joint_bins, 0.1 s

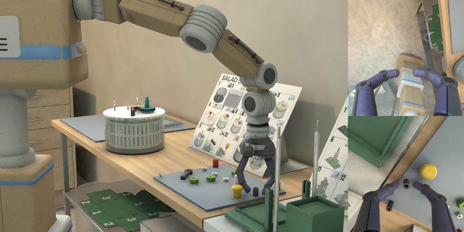R joints 112 120 -146 67 -51 4 -25, -14 -683 28, 1 0 -100, 37 93 0, 30, tips 0 -23 146, 0 23 147. L joints 106 5 -121 61 -72 28 -105, 480 176 252, -2 1 -100, 32 -95 -2, 26, tips 0 22 130, 0 -21 130. Torso joints 635. Base. Camera -1320 -586 500, 97 9 -21, 9 -100 -1

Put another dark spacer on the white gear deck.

128 128 128 128 128 128 128 58 128 130 129 128 126 128 128 128 128 128 128 128 128 55 128 128 128 128 128 128 128 128 128 128
